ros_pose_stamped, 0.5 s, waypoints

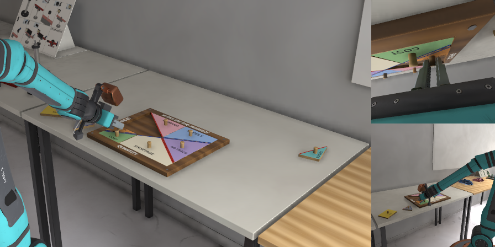R 510 321 37, 76 25 -60, -32 95 0, 12. Base. Camera -124 -1105 776, 48 76 -43, 85 -53 1
pose: {position: {x: 0.5098, y: 0.3206, z: 0.0368}, orientation: {x: -0.143, y: 0.882, z: 0.072, w: 0.442}}
gripper: {position: 0.0123}
base: {forward: 0.0000, left: 0.0000, turn_left: 0.000}

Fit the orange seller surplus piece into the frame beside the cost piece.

pose: {position: {x: 0.5083, y: 0.3214, z: 0.0337}, orientation: {x: -0.143, y: 0.882, z: 0.072, w: 0.442}}
gripper: {position: 0.0303}
